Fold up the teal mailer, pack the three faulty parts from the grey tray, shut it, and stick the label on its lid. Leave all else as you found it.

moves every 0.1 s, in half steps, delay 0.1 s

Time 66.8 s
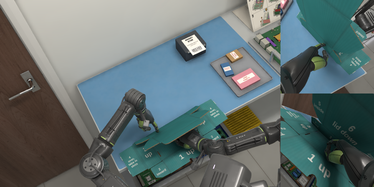C556 R504845411474593524434464566000t533578594i529610621m505540564r490537559l478538555e608807402 L459818419445581481424442471000t531417589i536366606m505460564r490462559l479462554e423776363

L467500510502500494500i488489488
L478502509501498496500i490491489
L480502510i499498497
L480502510501498498500i504499499
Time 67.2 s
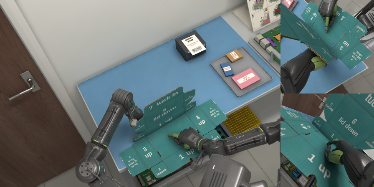C556 R504845411474593524434464566000t533578594i529609621m505540564r490537559l478538555e608807402 L451817421451585482420448470000t531417589i522355595m505460564r490462559l479462554e420777360

Ri499473506 L480502510501496496500i506501501
L463496504502494494500
L431486493504488495500i502502502
L411482475504484495500
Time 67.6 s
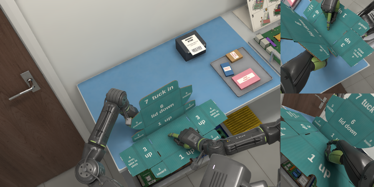C556 R504845411474593524434464566000t533578594i529610621m505540564r490537559l478538555e608807402 L447818423454587482420450468000t531417589i526355595m505460564r490462559l479462554e419778359

L412486454502480494500e458494439
L421490442502480494500e457496430
L422492439503480497500e460500422
L447496433501478496500
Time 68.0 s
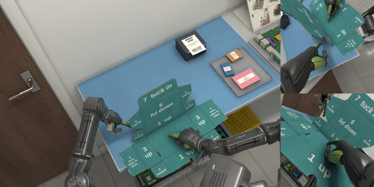C556 R504845411474593524434464566000t533578594i529610622m505540564r490537559l478538555e608807402 L427814414461589478423455455000t531417589i527356597m505460564r490462559l479462554e410777346

L488500426502476494500
Ri499473505 L521504423504474495500
L541504419504472495500
L552506429504474495500
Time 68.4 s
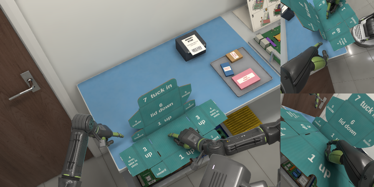C556 R504845411474593524434464566000t533578594i529610621m505540564r490537559l478538555e608807402 L422814398468591474431459440000t531417589i527356597m505460564r490462559l479462554e403779327

L562510452505480493500
L570516487503486492500
L579520522502490494500
L585522543503494497500e508502560
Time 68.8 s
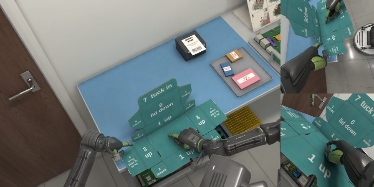C556 R504845411474593524434464566000t533578594i528610621m505540564r490537559l478538555e608807402 L435817386476593473440464428000t531417589i527356597m505460564r490462559l479462554e401780317

L588522546503494497500e511502565
L588522546503494497500e515504567
L586522545503494497500
L565516533503496497500
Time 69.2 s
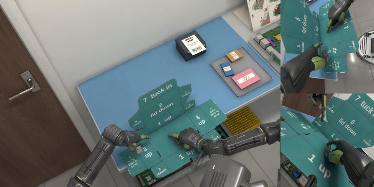C556 R504845411474593524434464566000t533578594i528610621m505540564r490537559l478538555e608807402 L452821394479594474443467425000t531417589i527356597m505460564r490462559l479462554e404780331

L530508517
hold
hold
hold
